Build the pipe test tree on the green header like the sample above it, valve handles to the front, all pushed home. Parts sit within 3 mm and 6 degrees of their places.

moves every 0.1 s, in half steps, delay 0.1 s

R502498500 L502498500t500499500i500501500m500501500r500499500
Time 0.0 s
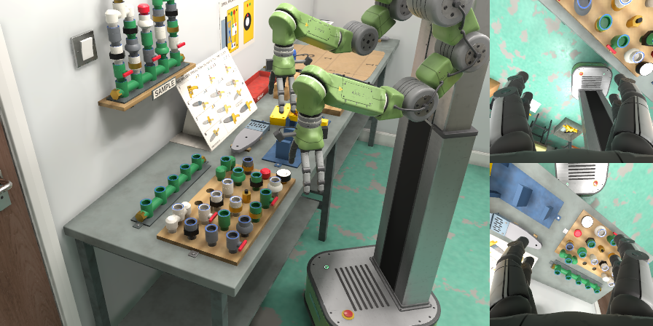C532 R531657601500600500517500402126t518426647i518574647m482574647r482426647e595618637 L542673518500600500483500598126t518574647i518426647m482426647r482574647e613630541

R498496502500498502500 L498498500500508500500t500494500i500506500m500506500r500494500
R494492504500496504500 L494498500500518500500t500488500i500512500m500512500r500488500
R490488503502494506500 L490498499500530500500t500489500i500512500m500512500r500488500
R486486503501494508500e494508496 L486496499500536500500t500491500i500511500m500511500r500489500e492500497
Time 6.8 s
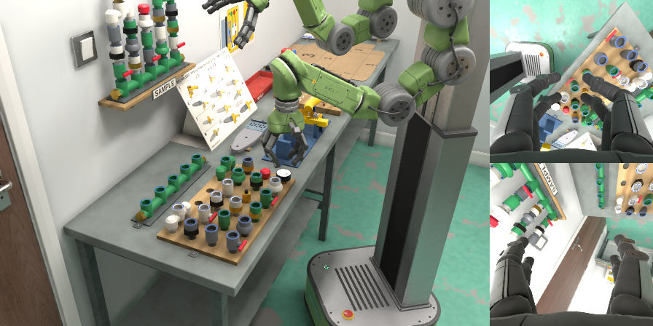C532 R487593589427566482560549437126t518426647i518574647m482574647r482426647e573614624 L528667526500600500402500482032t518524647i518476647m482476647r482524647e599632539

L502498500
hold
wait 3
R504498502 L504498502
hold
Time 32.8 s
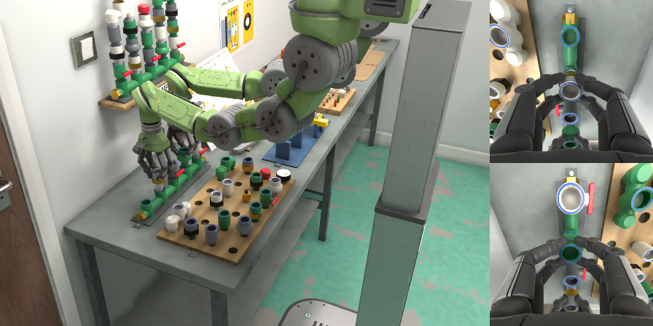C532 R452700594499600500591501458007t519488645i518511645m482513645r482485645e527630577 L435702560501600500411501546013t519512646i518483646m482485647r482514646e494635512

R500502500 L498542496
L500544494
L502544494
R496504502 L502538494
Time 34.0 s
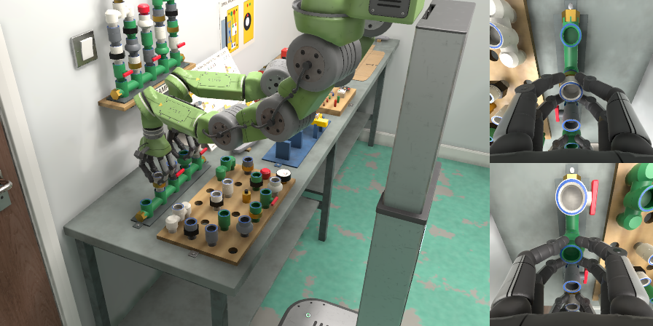C532 R451703594498600499591501458007t519490644i518513644m482515644r482486645e526631578 L435704560500600501411500546013t520512646i518483646m482485647r482514646e494636512

R504494500 L498494496
R504490500 L498490496
R502490498
R502490500
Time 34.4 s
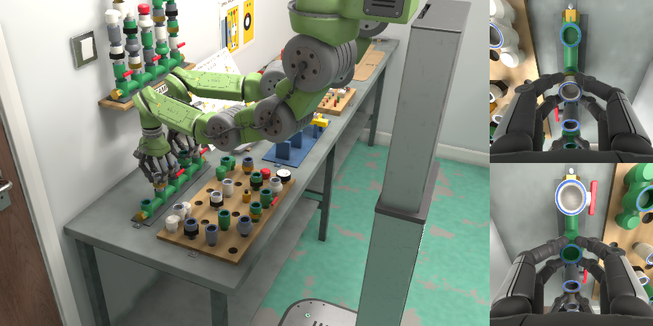C532 R451702594499600499591500458007t519489644i518512645m482514645r482486645e527631577 L435704560501600500411501546013t520511645i518482647m482485647r482513646e495636512

hold
hold
R500494500t499511495i500479490m500477489 L498494494r500476488
R500498500t499506497i500486494m500484493r500516493 L498498494t499491496i500519492m500518491r500484492
Rt499495501i500500499m500498499r500502499 Lt499503500i500505498m500504497r500499498
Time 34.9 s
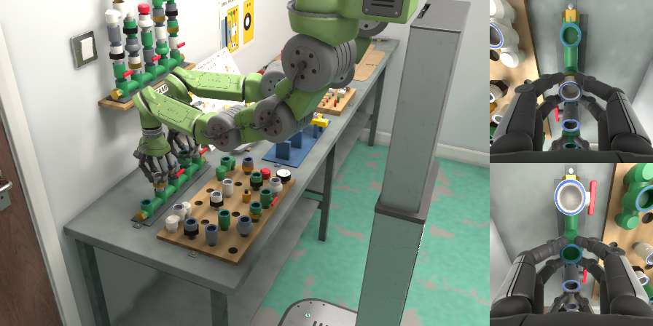C532 R451702594499600499591501458007t519489644i518512645m482514645r482485645e528631577 L435704560501600500411501546013t520511645i518482647m482485647r482513646e495636512

Rt499488502i500511502m500509501r500492501 L498498496500500500500t499511501i500495500m500493500r500509500
R500496502t499487502i500512502m500510501r500491501 L498496496t499512501i500493500m500491500r500511500
R500494500t499488502i500512502m500510501r500491501 L498492496t499511501i500492500m500490500r500512501
R502484498t500496501i500505501m500505501r500495501 L502484498t500504500i500496500r500506500
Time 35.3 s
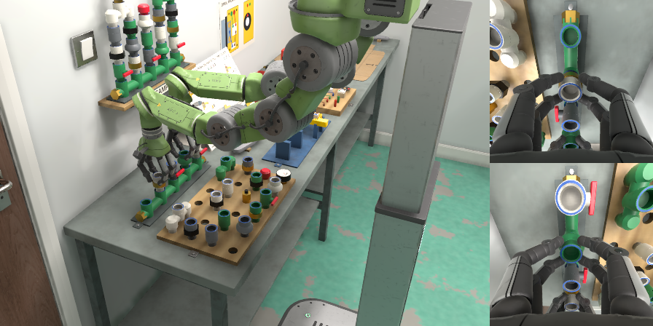C532 R451702594499600500591501458028t518477646i518521646m482522646r482478646e527631577 L434704560501600500411501546028t519522646i518478646m482478647r482521646e494636512

R504468496m500501500r500499500 L504468498i500499500m500498500r500501500e498500502
R511446493t500502500e504482498 L507446492t500499500m500501500e502502498
R521436482i500499500 L513432483
R543450457 L523432464
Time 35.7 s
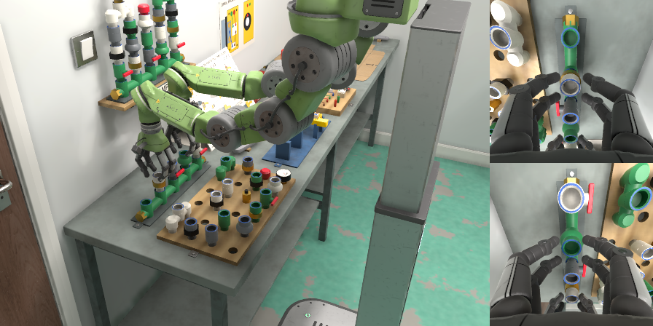C532 R452694593498600500591501458033t518475647i518525647m482524646r482476647e530629576 L435696559501600500411500546033t519524646i518475646m482475646r482524646e496636510

R565478433 L534442442498498500500
R578502420500502498500 L542458425
R580516418 L546470417
R582524418 L549478415
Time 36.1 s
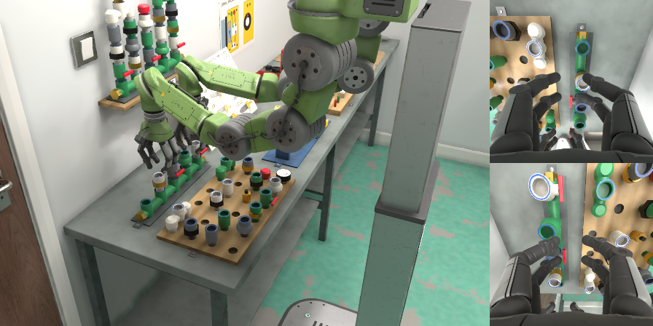C532 R465690580498600500590502457032t518476647i518524647m482524646r482476646e545635569 L441685547500600500411500545032t519524647i518476646m482476646r482524646e504640501

R580526420 L546480417
R578524420498500498500 L546482417500498500500
R578524420 L546482417
R580524420 L546482419
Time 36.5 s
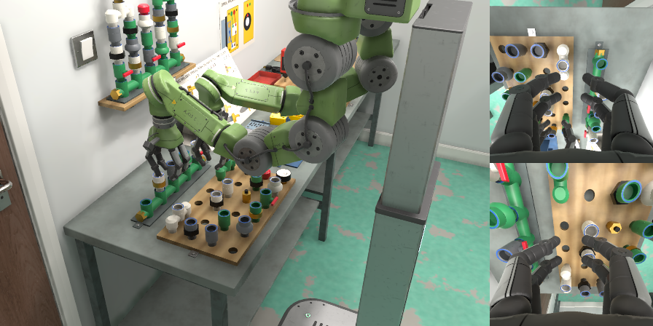C532 R481695563499600500590501457032t518476647i518524647m482524646r482476646e561641564 L451681530499600501411499545032t519524647i518476646m482476646r482524646e515643490

R580522420500502498500 L544484425
R580522420 L534492442498498498500
R578522422 L523500462
R572524429e550504504 L511506481
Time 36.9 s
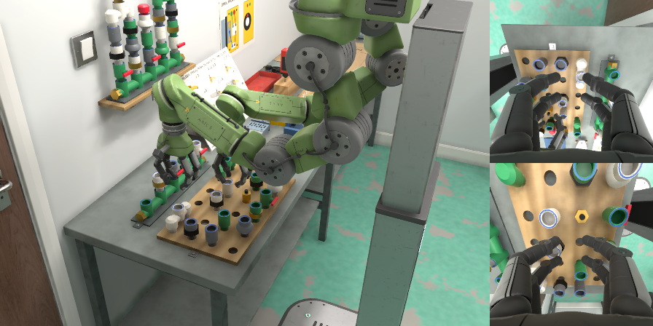C532 R497700547499600501590501457032t518476647i518524647m482524646r482476646e574645562 L458678516499600501410499544032t519524647i518476646m482476646r482524646e524642484

R561522440 L505506492
R545520457
R530518472498502498500
R515512485
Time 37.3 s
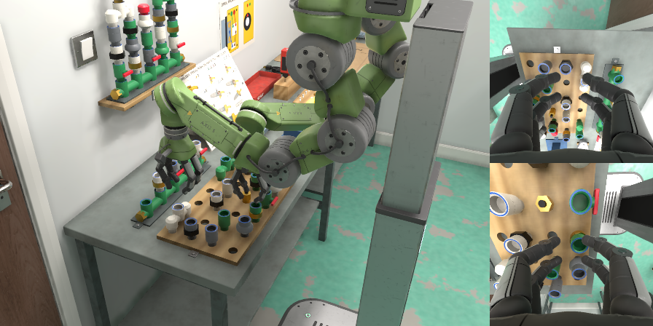C532 R508705536500600501590501456032t518476647i518524647m482524646r482476646e580646564 L459679515500600500410500544032t519524647i518476646m482476646r482524646e524643483

hold
R502502498
hold
hold
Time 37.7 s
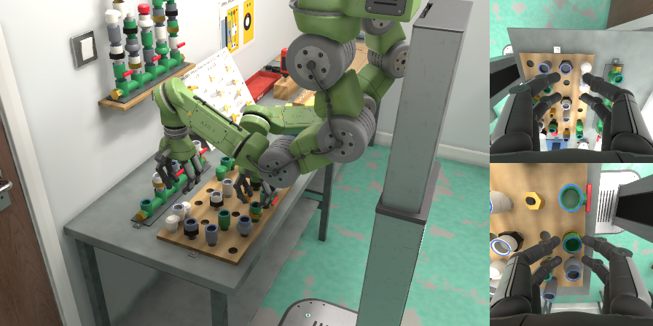C532 R509706534500600500590500456032t518476647i518524647m482524646r482476646e580646564 L459679515500600500410500544032t519524647i518476646m482476646r482524646e524643483

hold
hold
hold
R502500502
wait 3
R504518500t500506500i500494500m500495500r500505500
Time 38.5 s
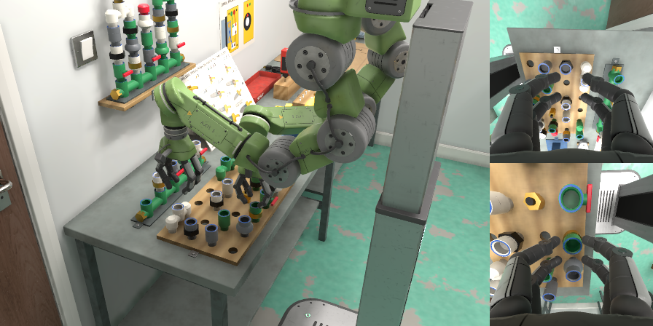C532 R509706535500600500590500456032t518476647i518524647m482524646r482476646e580646564 L459679515500600500410500544032t519524647i518476646m482476646r482524646e524643483

R506536502
R506536502t500505500i500494500r500505500
R504522500t500506500i500494500m500495500r500505500
R502510500t500505500i500494500m500495500r500505500
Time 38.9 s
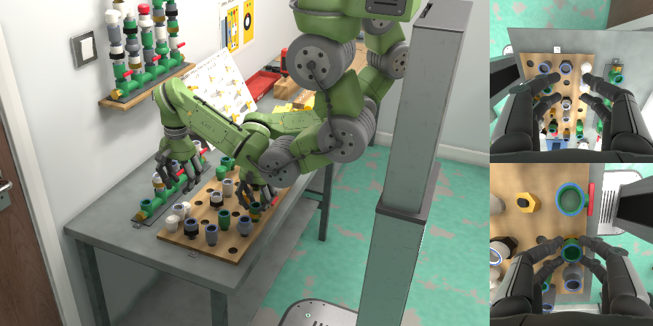C532 R510712535500600500590500456018t518483647i518517647m482519646r482481647e581648564 L459679515500600500410500544032t519524647i518476646m482476646r482524646e524643483

Rt500505500i500494500r500505500
R502500500t500501500i500498500m500499500r500501500
Rt500504498i500493497m500494498r500506498
Rt500508496i500488494m500488495r500512495
Rt500511496i500485493m500484494r500516494
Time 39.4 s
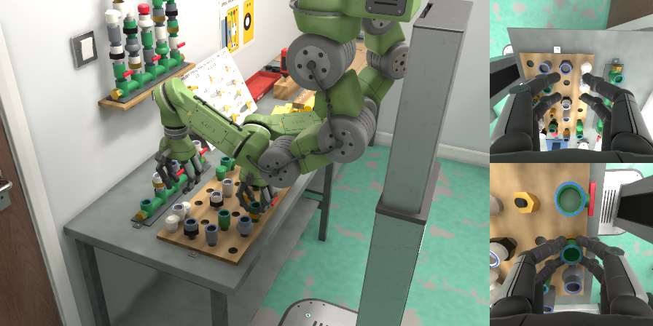C532 R510713535500600500590500456009t518487646i518512646m482517646r482484647e581648564 L459679515500600500410500544032t519524647i518476646m482476646r482524646e524643483

Rt500509496r500515494
Rm500486495
hold
R502496500
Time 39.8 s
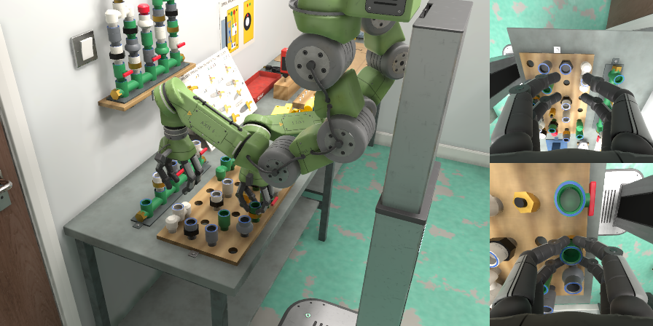C532 R510713535500600500590500456002t519491645i518510645m482516646r482484646e581648564 L459679515500600500410500544032t519524647i518476646m482476646r482524646e524643483

R502486500
R502470500 L504500502
R498448506 L514504507
R491432517e496492500 L527508514e518496495
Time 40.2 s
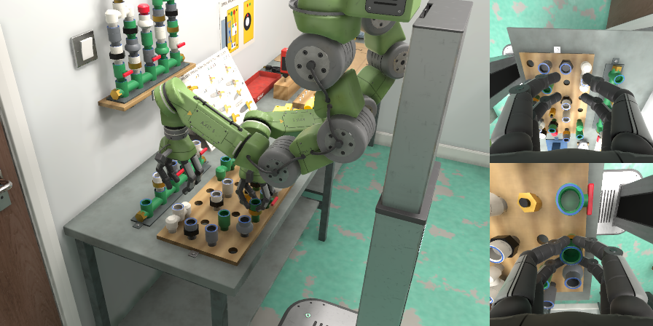C532 R510707535500600500590500456002t519491645i518510645m482516646r482484646e581646564 L460680515500600500410500544032t519524647i518476646m482476646r482524646e525643483

R475430540e494500498 L544516525e533494490
R459440563e486504497 L560522535e539498489
R448458580 L571528543
R441470586 L575530546
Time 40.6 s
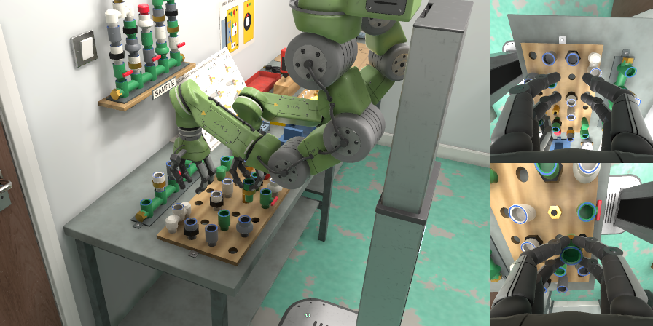C532 R502695547500600499590500456002t519491645i518509645m482516646r482484646e576646563 L471684522500600500410500544032t519524647i518476646m482476646r482524646e532643481

R439476590 L579534546
R439478592 L579534546
R441478592 L579532546
R441476590 L579532548
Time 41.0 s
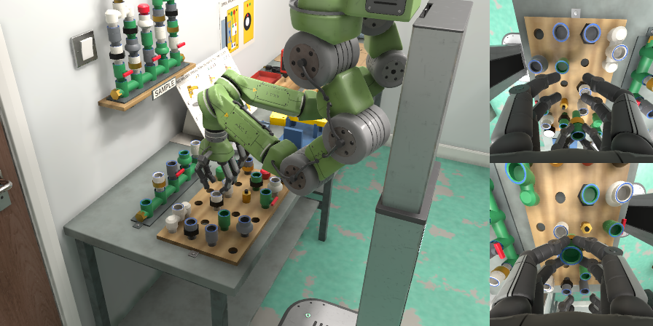C532 R489691566501600499590499456002t519491645i518509645m482516646r482484646e565642565 L486691532499600500410500544032t519524647i518476646m482476646r482524646e538645477

R441476590 L581532548
R441476590 L579532548
R441478590 L579532546
R441478590 L579532546
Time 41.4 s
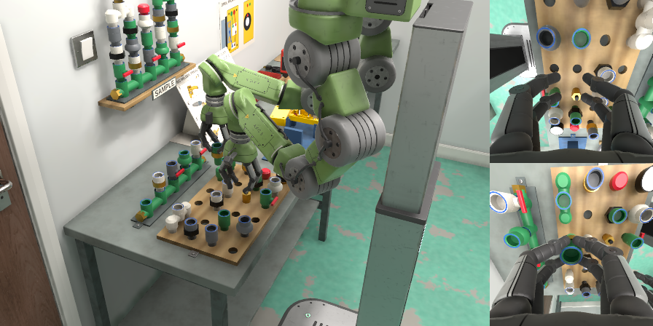C532 R477687584501600499590499456002t519491645i518509645m482516646r482484646e551638571 L502698541499600500410499544032t519524647i518476646m482476646r482524646e540646475

R441476590 L577532544
R443476588 L569532541
R446480580 L550526530
R453484571 L533522519
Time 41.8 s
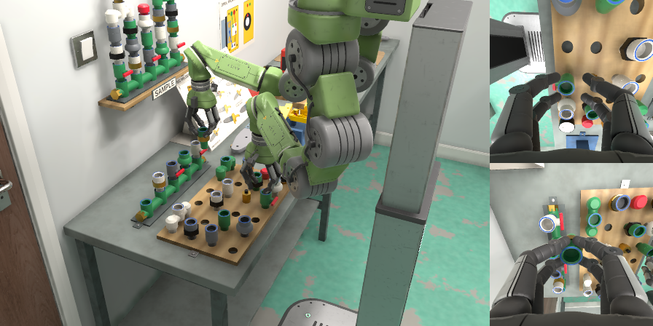C532 R465683603501600499590499456002t519491645i518509645m482516646r482484646e537631579 L516705550499600500410500544032t519524647i518476646m482476646r482524646e539648476

R466492554 L515512509
R477498532 L508506503
R489502515
L502500498
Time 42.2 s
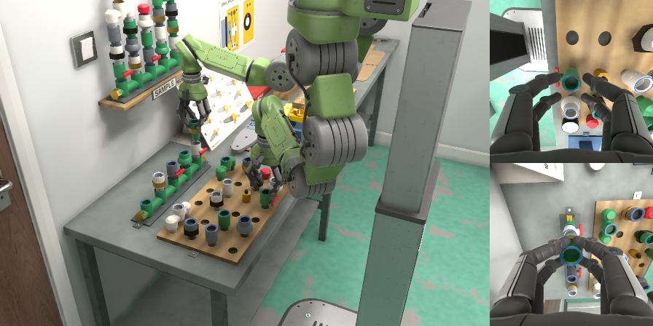C532 R459682611501600500590499456002t519491645i518509645m482516646r482484646e531627584 L518706551500600500410500544032t519524647i518476646m482476646r482524646e539648477

R502500498
hold
hold
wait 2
R502498496
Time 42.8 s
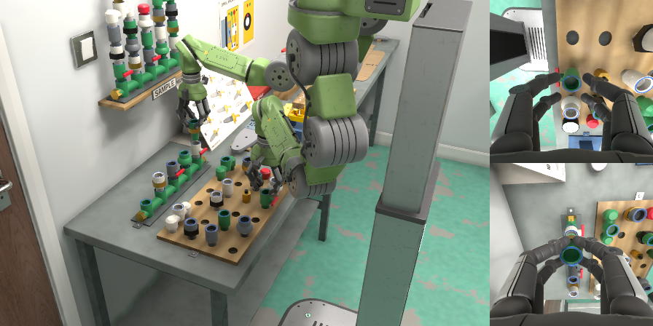C532 R459682611500600500590500456002t519491644i518509645m482516646r482484646e531627584 L518706551500600500410500544032t519524647i518476646m482476646r482524646e539648477

hold
hold
hold
L502518500500484500500t500495500i500505500m500504500r500496500
L500536502500470500500
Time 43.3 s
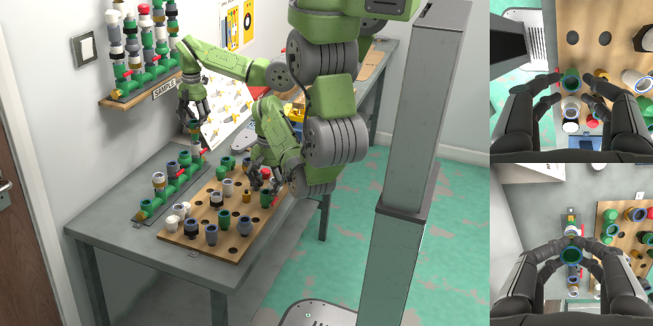C532 R459682611500600500590500456002t519491644i518509645m482516646r482484646e531627584 L518707551500600500410500543032t519524647i518476646m482476646r482524646e539648477

L500536500500468500500t500495500m500504500r500496500
L500524498500478500500t500495500i500505500m500504500r500496500
L502510498500488500500t500495500i500504500m500504500r500496500
Lt500495500i500505500m500504500r500496500
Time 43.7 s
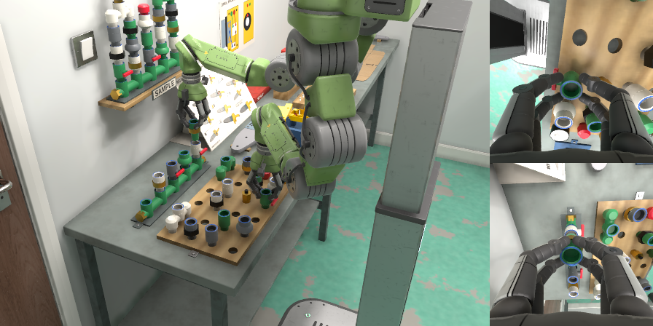C532 R459682611500600500590500456002t519491644i518509645m482516646r482484646e531627584 L518713551500600500403500525019t519517647i518482646m482481646r482519646e539649477

Lt500495500i500505500m500504500r500496500
Lt500495500i500505500m500499500r500496500
Lt500494500i500499500r500496501
Lt500493499i500499500r500501500
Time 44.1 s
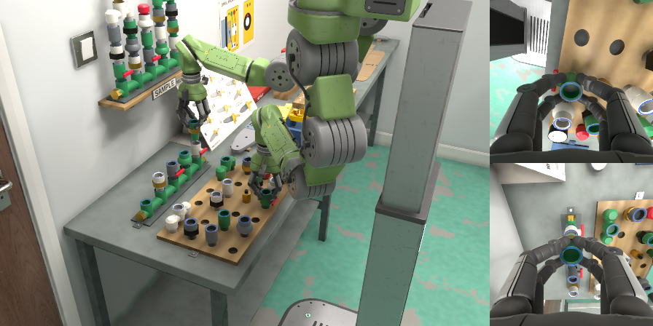C532 R459682611500600500590500456002t519491644i518509645m482516646r482484646e531627584 L518713551500600500403500524013t519513647i518485647m482482647r482516647e539649477

Lt500493499
Lt500493499
Lt500495497i500508497m500507498r500492498
L502498500t499492496i500514495m500513496r500486496
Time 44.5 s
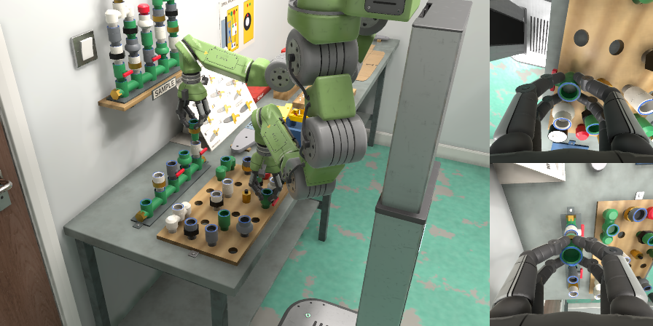C532 R459682611500600500590500456002t519491644i518509645m482516646r482484646e531627584 L518713551500600500403500524010t519509648i518482647m482480647r482516646e539649477

L502488500t499489494i500518493m500517494r500483494
L502470500t499491496i500514495m500513495r500488495
L500446498t499493496i500510496m500510496r500490496
L494426498t499493497
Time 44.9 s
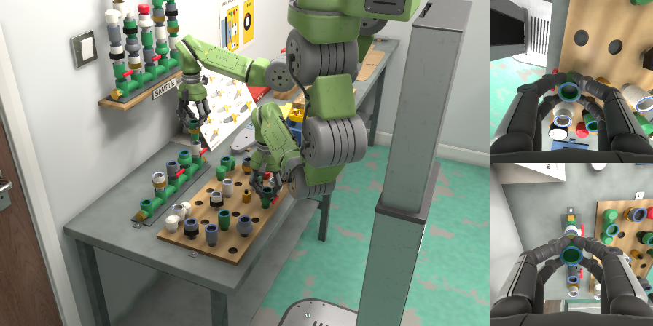C532 R459682611500600500590500456002t519491644i518509645m482516646r482484646e531627584 L518709551500600500403500524007t519508646i518485646m482482646r482512646e539648477

L472416496t499492496i500512495m500511496r500489495
L444422494t500491496i500513495m500513496r500487495
L414448492t500490495i500515494m500515494r500486494
L394478490
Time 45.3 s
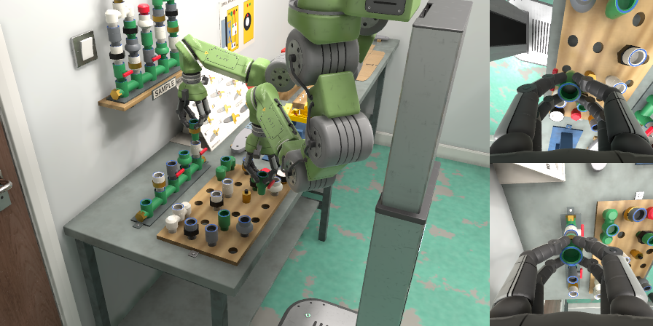C532 R460682611500600500590500456002t519491644i518509645m482516646r482484646e531627584 L510694551500600501403500524007t519508646i518485646m482482646r482512646e537643480

L387496487m500514495
L385502487500500502500t499491496
L385502487
R502498498 L385500487
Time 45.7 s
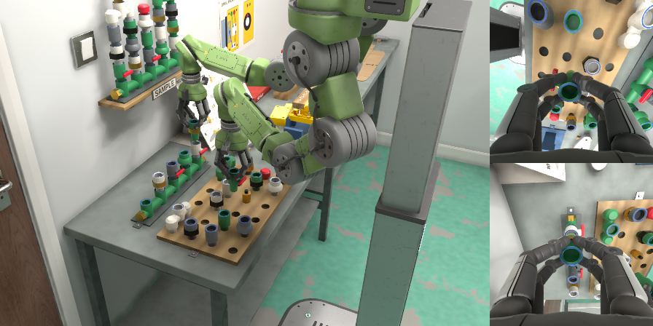C532 R459682611500600500590500456002t519491644i518509645m482516646r482484646e531627584 L487693548501600500403501524006t519508646i518486646m482483646r482512646e530643488

L385500487
L385502487
L384502489
L384502489
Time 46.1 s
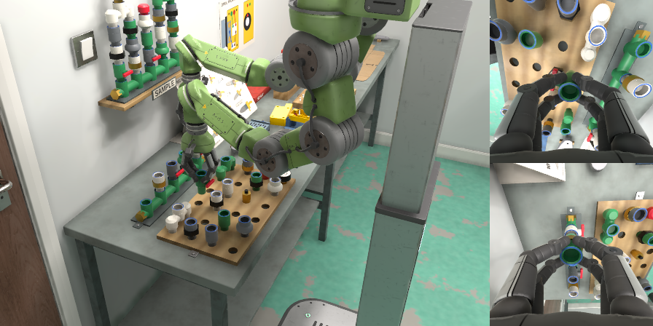C532 R459682611500600500590500456002t519491644i518509645m482516646r482484646e531627584 L463694546501600500403501524006t519508646i518486646m482483646r482512646e517642495

L384500489
L387500487
L397500488
L410502491
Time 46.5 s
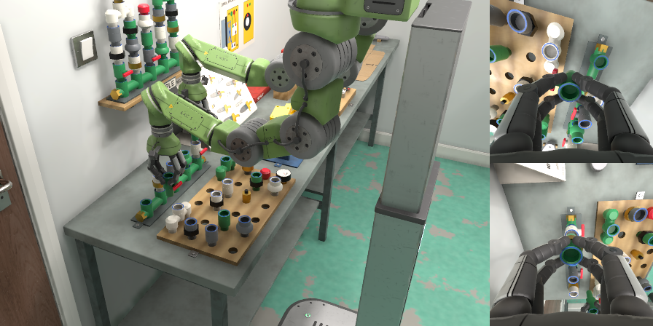C532 R459682611500600500590500456002t519491644i518509645m482516646r482484646e532627584 L439694544501600500403501524006t519508646i518486646m482483646r482512646e501637501

L436506493
L460508495
L482508499
L494502500
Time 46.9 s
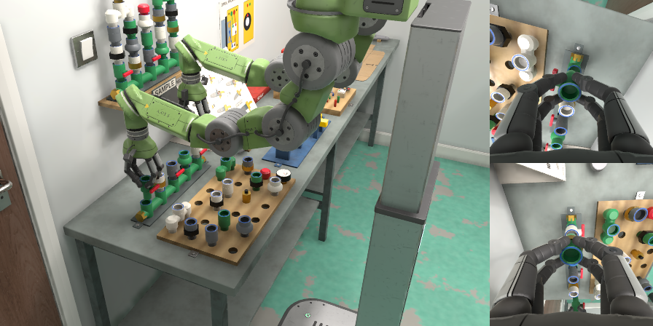C532 R459682611500600500590500456002t519491644i518509645m482516646r482484646e532627584 L427696543501600500403501524006t519508646i518486646m482483646r482512646e493634503

hold
hold
hold
R502504502498496502500t500507497i500487494m500483493r500518493 L500506498t499489496i500517493m500517494r500482492
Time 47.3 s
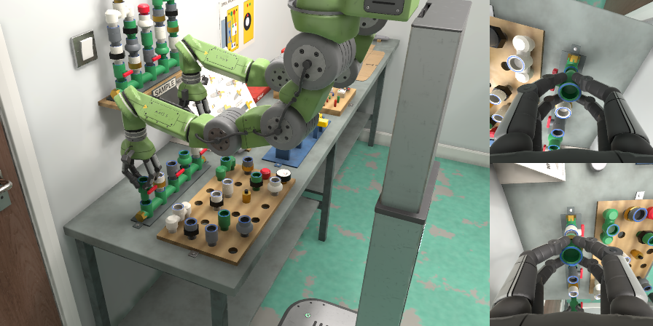C532 R459682611500600500590500456002t519491644i518509645m482516646r482484646e532627584 L427696543500600500403500524006t519508646i518486646m482483646r482512646e493634503

R504512504498494502500t500512494i500480489m500476489r500524488 L498514496t499485492i500524488m500523489r500476487
R504522502i500479489r500525488 L498522496500500498500t499484492i500525488m500524489r500475487
R502528500 L500528498
R502520498m500476489 L500532500
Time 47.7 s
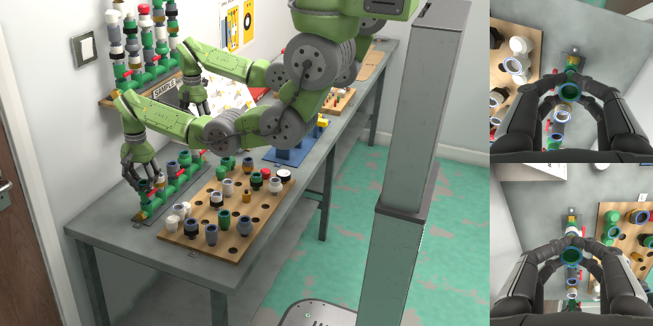C532 R459686611500600499591500458000t520494643i518508644m482515646r482484646e532629584 L426700543501600500403501524004t520507646i518486646m482484646r482512646e492634503

Rr500526488 L502536496
L502534496
L504542496
L502544494
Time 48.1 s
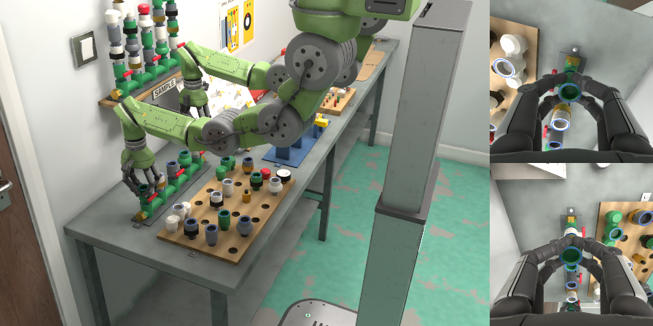C532 R460687611499600499591500458000t520494643i518508644m482515646r482484646e532629584 L426704543501600501403500524004t520506645i518486646m482483645r482511645e491634504

R496504502 L502540494
R494516502 L502522494
R494530502 L504504494
R496538500 L504498494
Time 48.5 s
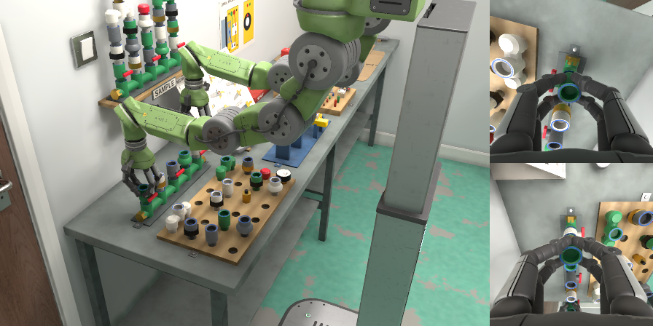C532 R460689611499600499591501458000t520494643i518507644m482515646r482484646e532630584 L426704543501600501403501524004t520506645i518486646m482483645r482511645e491634504

R504544498 L502496496
R504544500
R504540500t499508496i500481491 L498498498t499484491i500523489
R504522500
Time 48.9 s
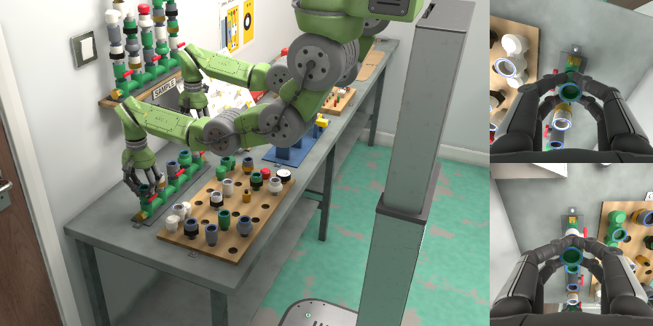C532 R459690611498600499591501458000t520495643i518508643m482516645r482484646e531630585 L426704543501600501403500524004t520507646i518487646m482485645r482512646e491635504

R504504500r500525489 L498498498
R504496500 L498496498
R504492498 L500492496
L500492496500498502500
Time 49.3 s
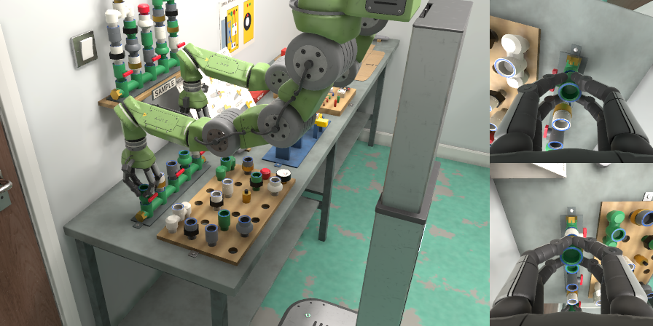C532 R459690611500600498591500458000t519495643i518508644m482516645r482484646e532630584 L426704543502600501403501524004t520506645i518486646m482484646r482512646e492635504

hold
hold
R502496500t499506497i500484492m500478491r500522490 L500496496t499492496i500513495m500512495r500487494
R502500500t499497500i500497497m500490496r500511495 L500498496t500499500i500501500m500501500r500499500
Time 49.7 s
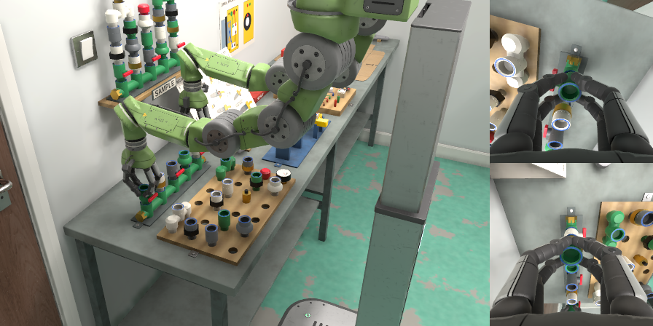C532 R460689611500600499591500458000t519495643i518507644m482516646r482484646e532630584 L426704543501600501403501524004t520506645i518486646m482484646r482512646e492635503

Rt499486503i500511502m500503500r500497500 Lt500501500i500499500m500499500r500501500
Rt499482503i500517502m500508501r500492500 Lt500501500i500499500m500499500r500502500
R500498500t499482503i500518503m500509501r500492501 L500498496t500502499i500499499m500499499
R502496498t500491501i500514502m500507501r500493501 L500496496t500502500i500498500m500498500r500503500
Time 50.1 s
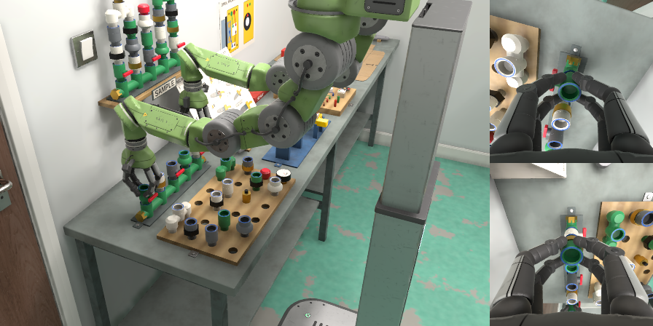C532 R459689612499600499591500458022t519480646i518518646m482521646r482479646e532630584 L426703543501600501403501524008t520508646i518484646m482481646r482513646e492635503

R502484498t500498500i500505500m500503500r500498500 L500484496t499513500i500491500m500491500r500510500
R504468496i500499500 L502468496t499515500i500488500m500487500r500513500
R507446492t500502500i500498500m500499500 L511444493500504500500t499512500m500487500r500508500
R513438483t500501500 L527436490500506500500i500497500m500495500e517504493
